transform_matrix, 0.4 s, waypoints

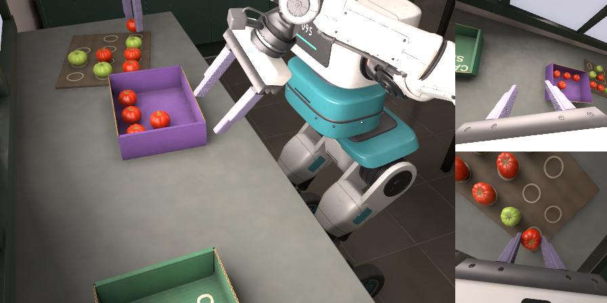R 454 -598 58, 0 0 -100, 31 -95 0, 51. L 481 222 224, 46 -32 -83, 10 -91 41, 75. Base. Camera 714 852 673, -30 -71 -63, -92 39 0
right matrix: 0.950 0.313 0.000 0.454 0.313 -0.950 0.004 -0.598 0.001 -0.004 -1.000 0.058; gripper: 0.051
left matrix: 0.882 0.101 0.461 0.481 0.272 -0.908 -0.320 0.222 0.386 0.408 -0.828 0.224; gripper: 0.075
base: 0.000 0.000 0.000

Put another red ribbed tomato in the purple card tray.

right matrix: 0.952 0.305 0.005 0.459 0.305 -0.952 0.002 -0.535 0.005 0.000 -1.000 0.108; gripper: 0.049
left matrix: 0.883 0.096 0.459 0.482 0.265 -0.909 -0.321 0.222 0.387 0.406 -0.828 0.224
